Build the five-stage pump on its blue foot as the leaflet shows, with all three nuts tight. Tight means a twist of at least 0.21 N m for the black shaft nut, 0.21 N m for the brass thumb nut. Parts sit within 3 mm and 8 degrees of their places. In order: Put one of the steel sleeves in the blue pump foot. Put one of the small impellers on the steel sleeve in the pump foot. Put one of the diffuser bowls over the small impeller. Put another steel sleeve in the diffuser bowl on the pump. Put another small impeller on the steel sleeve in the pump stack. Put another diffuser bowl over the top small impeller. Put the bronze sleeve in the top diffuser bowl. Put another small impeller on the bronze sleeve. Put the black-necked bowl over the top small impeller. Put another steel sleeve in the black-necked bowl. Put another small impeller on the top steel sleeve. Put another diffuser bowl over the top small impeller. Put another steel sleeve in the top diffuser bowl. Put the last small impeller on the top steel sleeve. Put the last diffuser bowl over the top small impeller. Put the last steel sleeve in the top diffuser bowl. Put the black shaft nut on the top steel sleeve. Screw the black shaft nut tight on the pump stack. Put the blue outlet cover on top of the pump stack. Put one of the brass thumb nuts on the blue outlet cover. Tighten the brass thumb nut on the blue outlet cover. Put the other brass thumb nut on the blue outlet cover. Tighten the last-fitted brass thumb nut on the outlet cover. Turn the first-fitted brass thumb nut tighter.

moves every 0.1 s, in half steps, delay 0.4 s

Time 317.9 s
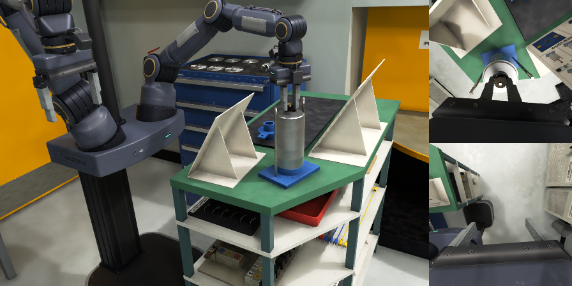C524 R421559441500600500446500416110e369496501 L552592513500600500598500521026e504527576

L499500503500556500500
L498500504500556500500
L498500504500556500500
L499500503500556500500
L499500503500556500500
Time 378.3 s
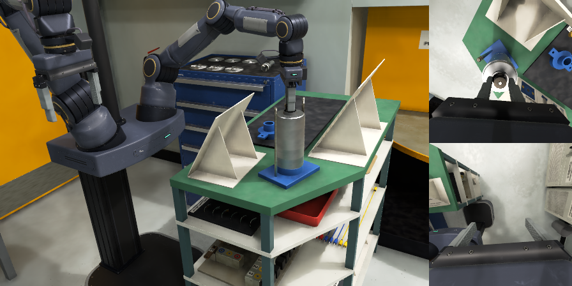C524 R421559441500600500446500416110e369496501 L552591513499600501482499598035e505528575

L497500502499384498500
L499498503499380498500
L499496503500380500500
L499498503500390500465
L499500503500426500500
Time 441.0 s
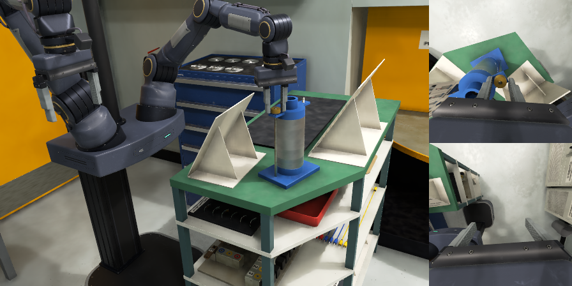C524 R421559441500600500446500416110e369496501 L540590503500600500406500465028e495522567

L499498503500620500500e520512513
L498498504500622500500
L498498504500620500500
L498498504500620500500
L497498502500620500500
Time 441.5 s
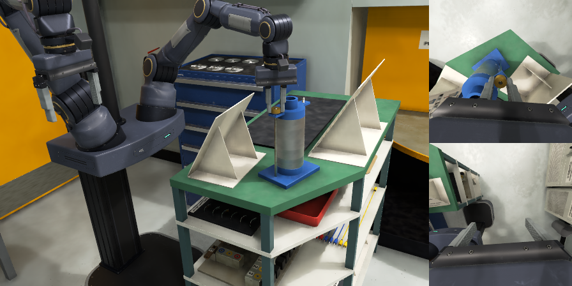C524 R421559441500600500446500416110e369496501 L540590503500600501403500524027e498524569

L497498502500620500500
L498498504500620500500
L498498504501620502500e517516508
L498498504501620502500
L498498504500620500500
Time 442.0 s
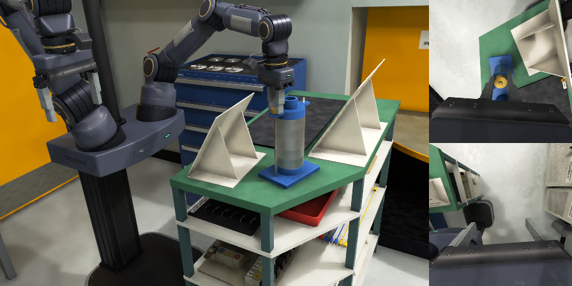C524 R421559441500600500446500416110e369496501 L540590503501600500485500599027e501525571

L498498504500620500500
L498498504501620502500
L498498504501620502500
L498498504500622500500e516518507
L498498504500620500500
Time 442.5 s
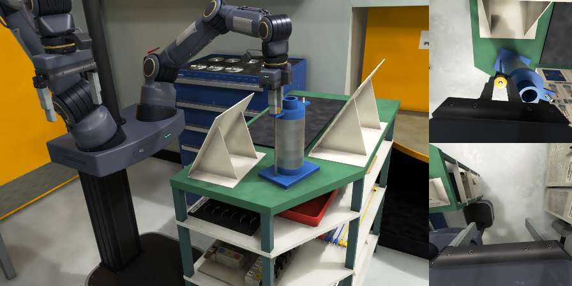C524 R421559441500600500446500416110e369496501 L540590503501600499580500561027e504528573

L499498506500618500500
L499500506500620500500
L499498506500622500500
L499498506500620500500
L499498506500620500500e513520502
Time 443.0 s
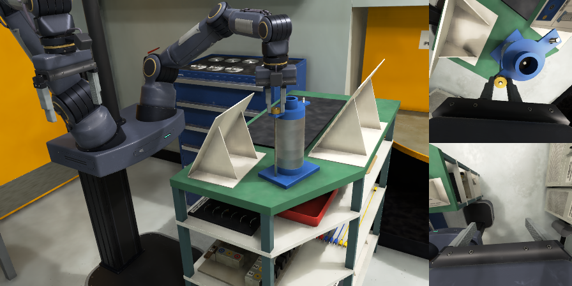C524 R421559441500600500446500416110e369496501 L540590503500600499595500469027e508532575

L498498504500620500500
L499498503500620500500
L499498503500620500500
L499498503500620500500
L499498503500612500500
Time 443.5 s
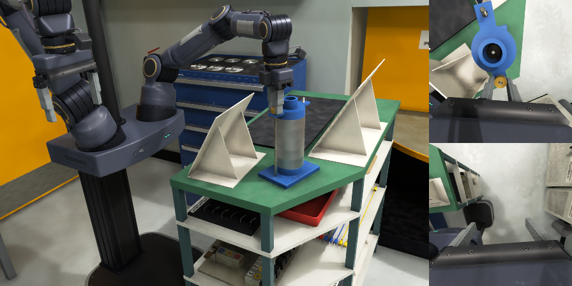C524 R421559441500600500446500416110e369496501 L539590503500600500507500400027e510535576

L499498503500572500500
L499498503500528500500
hold
hold
hold
